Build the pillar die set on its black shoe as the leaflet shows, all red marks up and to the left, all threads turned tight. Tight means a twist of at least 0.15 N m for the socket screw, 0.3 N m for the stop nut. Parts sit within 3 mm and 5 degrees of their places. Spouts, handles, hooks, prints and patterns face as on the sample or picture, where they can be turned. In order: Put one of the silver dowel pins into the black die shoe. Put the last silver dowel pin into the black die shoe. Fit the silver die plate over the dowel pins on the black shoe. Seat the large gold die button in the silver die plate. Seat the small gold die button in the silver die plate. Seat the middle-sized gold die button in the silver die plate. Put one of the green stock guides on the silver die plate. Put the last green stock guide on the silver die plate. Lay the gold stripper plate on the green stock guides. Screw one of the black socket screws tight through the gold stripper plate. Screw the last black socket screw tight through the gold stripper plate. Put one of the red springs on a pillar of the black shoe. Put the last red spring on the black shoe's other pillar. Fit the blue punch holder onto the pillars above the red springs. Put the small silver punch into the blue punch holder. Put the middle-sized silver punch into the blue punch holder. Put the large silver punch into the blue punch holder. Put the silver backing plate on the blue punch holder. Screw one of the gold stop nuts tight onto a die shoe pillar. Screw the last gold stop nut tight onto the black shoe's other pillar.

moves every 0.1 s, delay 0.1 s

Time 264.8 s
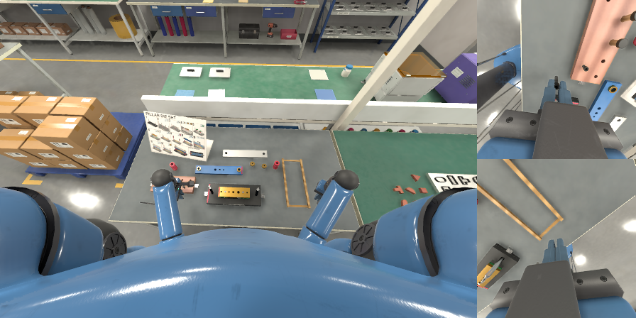C560 R594690307500600501582500443005e550652243 L427701311499600500497500600010e449651234 E500560

L552499485500476499500
L549498491499478499500
L545498498499479499500
L539498505500482499500
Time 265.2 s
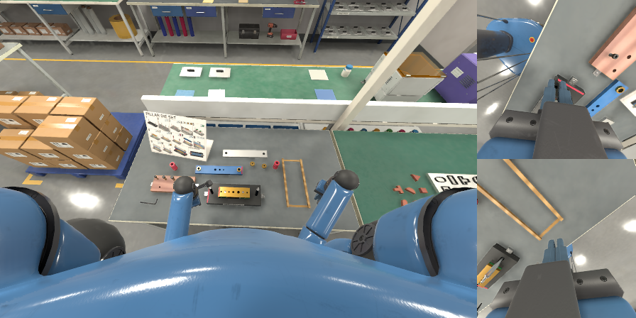C560 R594690307500600501582500443005e550652243 L452700304499600500458500591010e442649226 E500560

L535498512500483499500
L532497520500483500500
L530498526500482500500
L529501530500481499500
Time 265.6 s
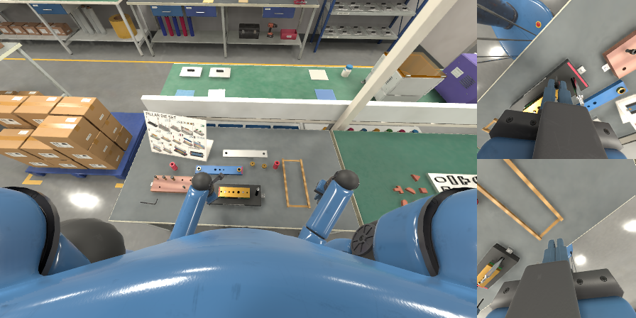C560 R594690307500600501582500443005e550652243 L466699309499600500438500578010e441651234 E500560

L527505530500482499500
L519508521501486500500
L509510510501491500500
L502507502
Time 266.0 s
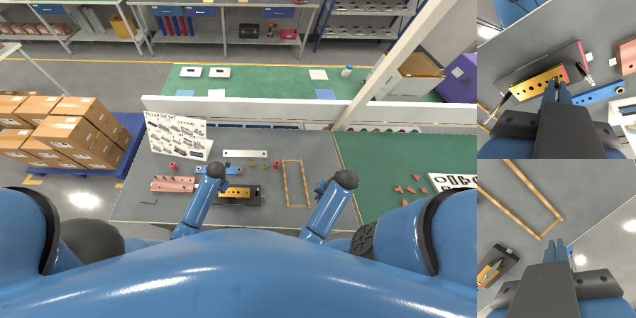C560 R594690307500600501582500443005e550652243 L477701320499600500420500560010e445652247 E500560

hold
hold
L500499500
hold
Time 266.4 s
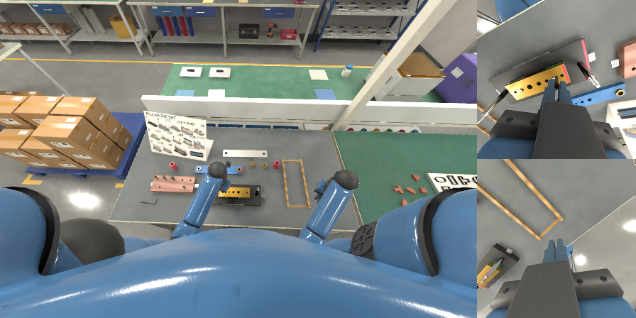C560 R594690307500600501582500443005e550652243 L478703321500600500418500557010e446652248 E500560

hold
hold
hold
hold
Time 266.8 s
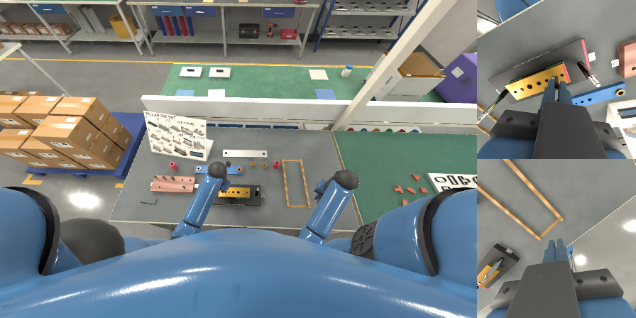C560 R594690307500600501582500443005e550652243 L477703321500600500418500557010e446652248 E500560

hold
hold
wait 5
L496502501
L493504503
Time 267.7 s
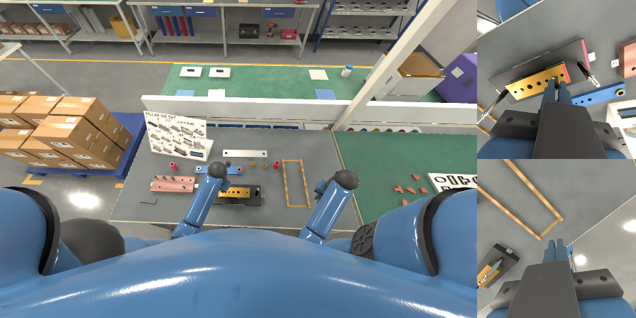C560 R594690307500600501582500443005e550652243 L478703321500600500418500557010e446652248 E500560

L493504504
L494504504
L496504503
L499503501
